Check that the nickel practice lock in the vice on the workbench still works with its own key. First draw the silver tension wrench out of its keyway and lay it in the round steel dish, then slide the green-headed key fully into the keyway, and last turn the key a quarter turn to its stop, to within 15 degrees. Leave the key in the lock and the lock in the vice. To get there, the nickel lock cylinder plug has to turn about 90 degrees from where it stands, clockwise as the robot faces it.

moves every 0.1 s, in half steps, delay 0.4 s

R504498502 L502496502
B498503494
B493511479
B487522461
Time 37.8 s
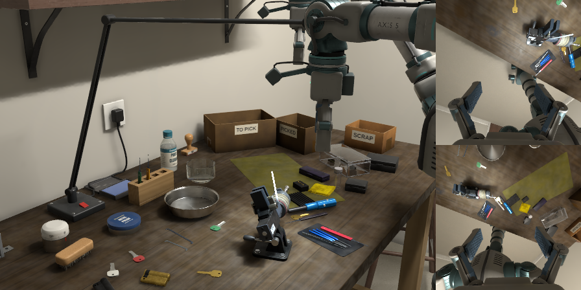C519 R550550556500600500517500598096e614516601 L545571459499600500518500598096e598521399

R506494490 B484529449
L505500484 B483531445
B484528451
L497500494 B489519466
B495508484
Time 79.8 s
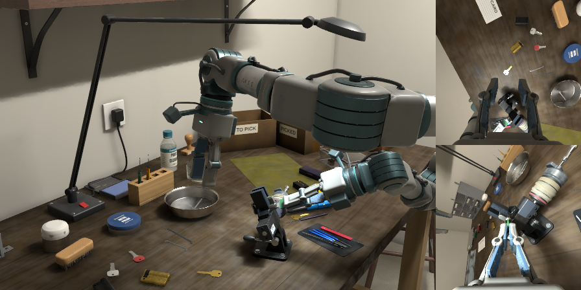C519 R538619496414544526551580532002e638630530 L490593472481597489450500587041e545544413

R498492500457520517500e515500474
R498492500457520517500e515498472
R498492500460518514500e513498475
R500492500471514510500
R500494500481508508500
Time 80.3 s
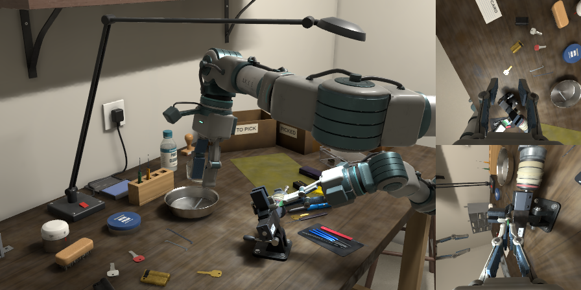C519 R538619496414543526541590487002e644631523 L490593473481597489450500587041e545544413

R500494500
R500494500498500502500
hold
hold
R500494500500498502518
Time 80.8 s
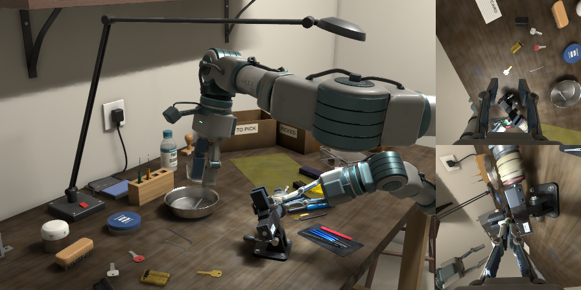C519 R538619496413542526529586457002e648631518 L490593473481597489450500587041e545544413

hold
hold
hold
hold
hold
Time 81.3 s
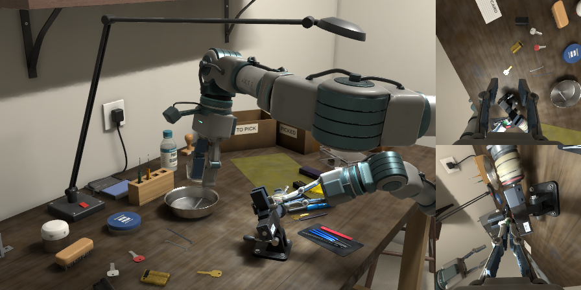C519 R538618496413542526529585457006e647631518 L490593473481597489450500587041e545544413

hold
R504496501
R508494500
R516490497
R523486493
R533478491e507500494
R541470490e499502506
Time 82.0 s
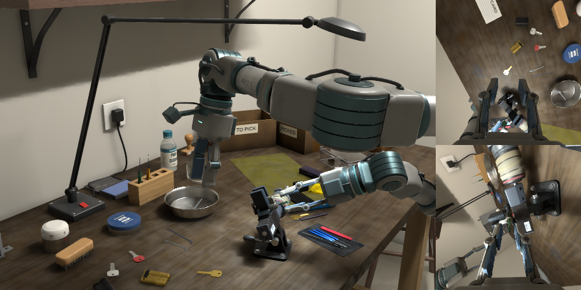C519 R538618496413542526529586457024e648631518 L490593472481597489450500587041e545544413

R544462487e490502512
R544456487e494498499
R539458490e498496488
R533464491e489496496
R523474493e481496508
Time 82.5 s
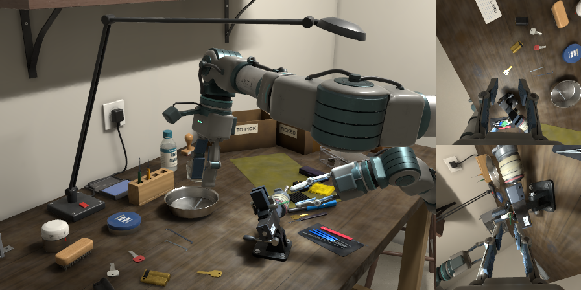C519 R546613494413542526529586457024e649632519 L490593472481597489450500587041e545544413

R514484497e480496510
Re487498505
hold
hold
hold
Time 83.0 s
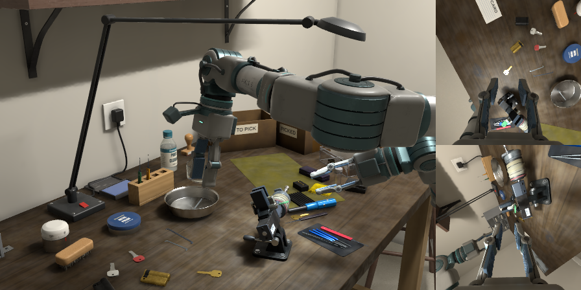C519 R554604491413542526528586457024e647631520 L490593472481597489450500587041e545544413

hold
hold
hold
hold
hold
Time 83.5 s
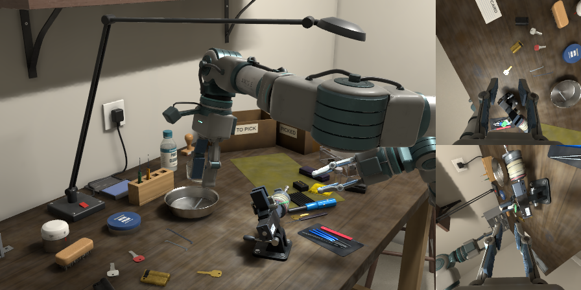C519 R554604491413542526528586457024e647631520 L490593473481597489450500587041e545544413

hold
hold
hold
hold
hold
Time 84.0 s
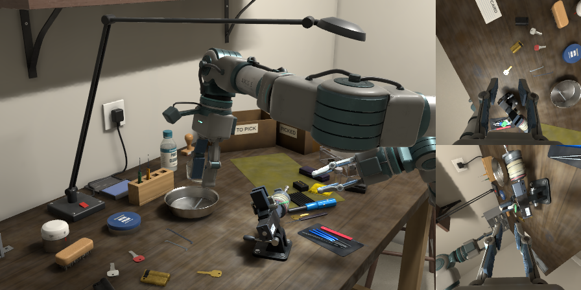C519 R554604491413542526528586457024e647631520 L490593473481597489450500587041e545544413

done
